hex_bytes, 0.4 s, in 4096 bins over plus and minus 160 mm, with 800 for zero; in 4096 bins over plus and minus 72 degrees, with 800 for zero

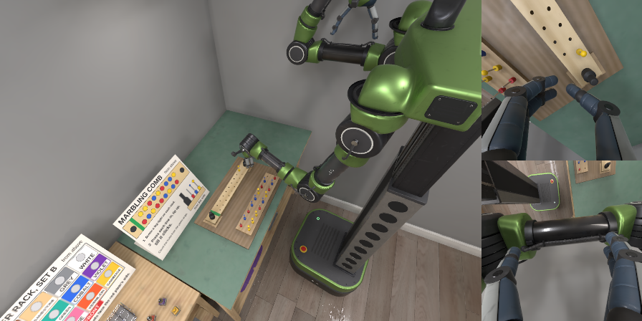R 389 373 916, 0 100 0, -83 0 55, 126, tips 0 -75 146, 12 74 147, -12 74 147. L -52 983 820, -1 100 0, -30 0 95, 13, tips 0 15 145, 12 -14 146, -12 -14 147. Base. Camera 1898, -7 76 65, 100 9 0

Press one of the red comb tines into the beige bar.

7FE7FA7FF8008008000008008008008008008008008008004A25658097FE7FB7DAE70800800800800800800800800800800800800
